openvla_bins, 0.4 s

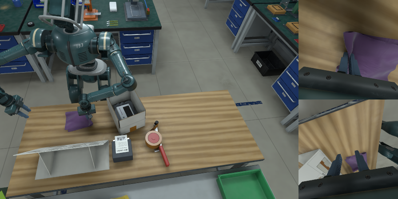R -752 85 1160, 28 55 79, -10 -80 59, 37. L -427 129 1333, -10 62 78, -95 16 -25, 6. Base. Camera 1167, 5 -61 -79

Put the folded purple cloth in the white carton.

128 128 128 128 128 128 87 124 129 127 128 128 128 17 128 128 128
